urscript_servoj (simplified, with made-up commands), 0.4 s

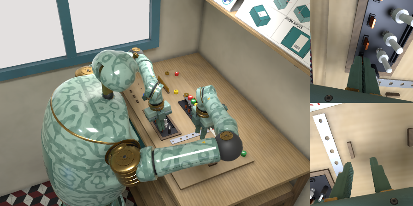R joints 119 24 -102 102 -108 98 -134, 499 -70 97, 0 0 -100, 1 -100 0, 30. L joints 97 34 -87 136 107 -105 45, 384 71 47, 14 -15 -98, 99 1 14, 2. Torso joints 197. Base. Camera -89 -834 1080, 33 68 -65, 91 -41 2
right: servoj([2.0851, 0.4126, -1.7767, 1.7774, -1.8855, 1.7130, -2.3463])
right: rq_move(186)
left: servoj([1.6893, 0.5859, -1.5196, 2.3751, 1.8745, -1.8371, 0.7876])
left: rq_move(251)
set_torso([0.197])
set_base([0.000, 0.000, 0.0000])

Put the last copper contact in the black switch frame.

right: servoj([2.0859, 0.4114, -1.7765, 1.7765, -1.8850, 1.7138, -2.3468])
left: servoj([1.6805, 0.5993, -1.5230, 2.3795, 1.8736, -1.8330, 0.7776])
left: rq_move(255)
